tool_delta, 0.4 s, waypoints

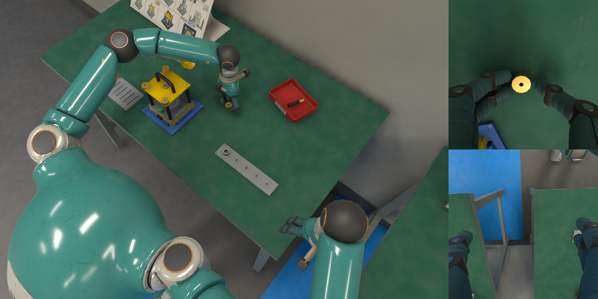R 184 764 138, 0 100 1, -76 -1 65, 126, tips 0 -75 146, 12 74 147, -12 74 147. L -5 946 667, 0 100 0, 52 0 -86, 30, tips 0 24 145, 12 -23 147, -12 -23 147. Base. Camera 968, -2 89 46, 100 2 0

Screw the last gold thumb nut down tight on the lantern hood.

Ri500500500 L500500505500500500501t500500500i500500500m500501500 B500500500
